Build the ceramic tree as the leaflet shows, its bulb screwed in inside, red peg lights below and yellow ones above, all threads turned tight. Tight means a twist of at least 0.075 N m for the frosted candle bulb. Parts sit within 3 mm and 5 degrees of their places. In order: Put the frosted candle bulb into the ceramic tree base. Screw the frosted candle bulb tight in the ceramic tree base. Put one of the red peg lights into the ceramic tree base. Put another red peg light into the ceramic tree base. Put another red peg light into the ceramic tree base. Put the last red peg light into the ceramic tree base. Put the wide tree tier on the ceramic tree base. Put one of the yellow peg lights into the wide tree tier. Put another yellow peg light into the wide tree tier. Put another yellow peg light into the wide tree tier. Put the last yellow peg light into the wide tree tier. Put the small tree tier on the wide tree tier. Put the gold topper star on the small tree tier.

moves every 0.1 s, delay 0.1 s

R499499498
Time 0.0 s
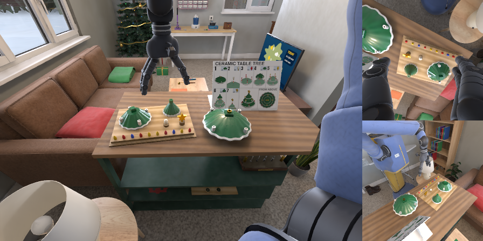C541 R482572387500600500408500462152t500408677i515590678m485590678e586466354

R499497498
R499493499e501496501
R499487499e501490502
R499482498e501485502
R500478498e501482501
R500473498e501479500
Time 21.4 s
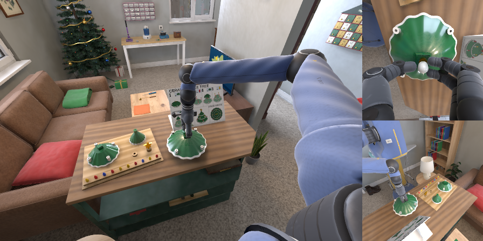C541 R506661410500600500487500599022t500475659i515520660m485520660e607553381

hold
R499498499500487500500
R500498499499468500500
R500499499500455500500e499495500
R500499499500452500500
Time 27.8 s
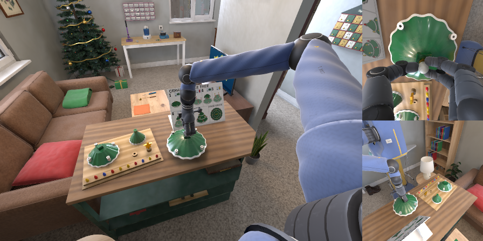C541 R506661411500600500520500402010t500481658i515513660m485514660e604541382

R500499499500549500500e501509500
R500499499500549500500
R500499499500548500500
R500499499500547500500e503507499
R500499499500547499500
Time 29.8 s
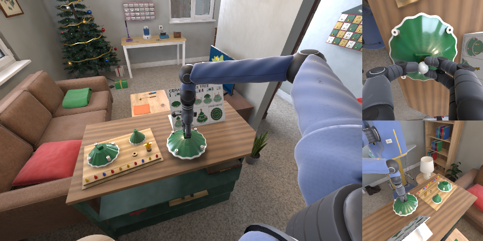C541 R506661410500600500492500600010t500481658i515513660m485513659e607553381

Rt500505498
Rt500502499i500497499m500498499
Rt500499500i500500501m500500501
Rt500498500i500502500m500502500
Rt500497500i500503500m500503500
Rt500496500i500504500m500504500
Rt500494500i500510500m500509500
R500498499t500498500i500510499m500509500
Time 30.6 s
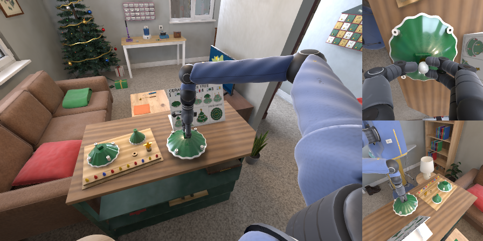C541 R506661410500600500492500600016t500477658i515516660m485516660e607553381

Ri500507499m500506500
Ri500502500m500502500
hold
R499498499500488500500
R500499499500468500500
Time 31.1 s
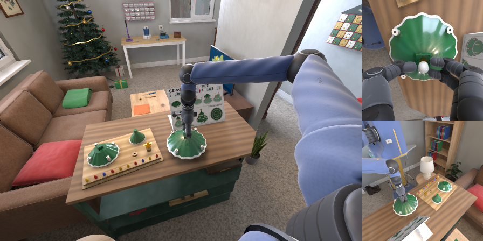C541 R506661410500600500492500600026t500475658i515524660m485524660e607553381

R500499499500455500500
R500498499500452500500e500496500
R500498499500452500500
R500499499500453500500e500494500
R500499499500452500500
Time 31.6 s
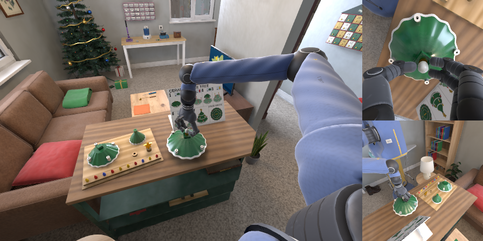C541 R506661410500600500425500566026t500475658i515524660m485524660e607551381

R499498500500451500500
R499498499500452500500e500493500
R499498499500451500500
R500498500500452500500
R500499500500452500500e500495500
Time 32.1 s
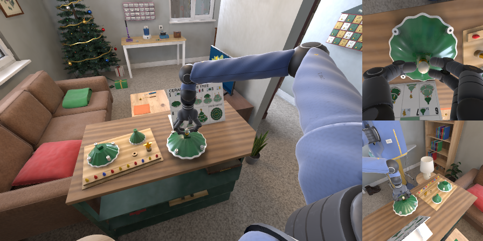C541 R506661410500600500402500481026t500475658i515524660m485524660e606547381

R499499499500452500500
R499498499500452500500
R499498499500452500500e500496500
R499498499500452500500
R498498499500452500500e499492500
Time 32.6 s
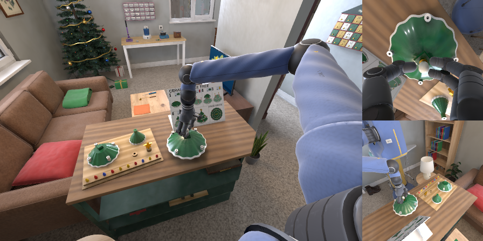C541 R506661411500600500454500411026t500475658i515524660m485524660e605545381

R498498499500452501500
R499498499500451500500
R499499498500452500500e496494501
R498499498500452500500
R498498498500452500500
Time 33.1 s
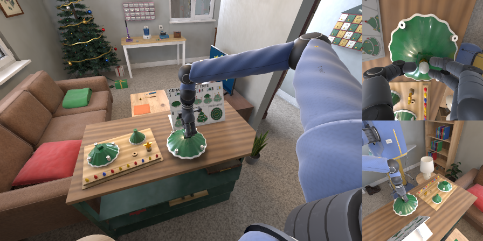C541 R506661411500600500541500409026t500475658i515524660m485524660e603540382

R499498498500451500500e498493500
R500498498500451501500
R500498498500451501500e499492499
R500499498500452500500
R499498498500452500500
